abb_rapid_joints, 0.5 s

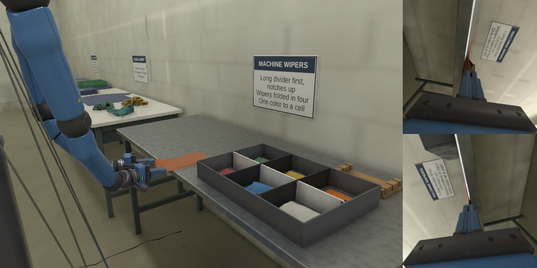R joints -48 10 26 -131 -58 64, 472 1 6, 99 13 -11, -11 0 -99, 3. L joints -25 -6 46 -160 -48 78, 463 100 19, 98 -18 -5, 5 0 100, 2. Torso joints 815. Base. Camera 59 -1094 512, 47 84 -29, 87 -50 -5
T_ROB_R: MoveAbsJ [-47.5,9.8,26.2,-130.8,-57.7,64.4], vmax, fine, tool0;
T_ROB_R: g_MoveTo 2.6;
T_ROB_L: MoveAbsJ [-24.8,-5.5,46.1,-160.2,-48.3,77.8], vmax, fine, tool0;
T_ROB_L: g_MoveTo 2.5;
Set_torso [815.2];
Set_base [0.0,0.0,0.0];

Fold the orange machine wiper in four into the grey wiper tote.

T_ROB_R: g_MoveTo 0.0;
T_ROB_L: MoveAbsJ [-24.8,-5.6,46.4,-160.3,-48.2,77.8], vmax, fine, tool0;
T_ROB_L: g_MoveTo 50.2;
Set_base [0.0,-0.1,0.0];
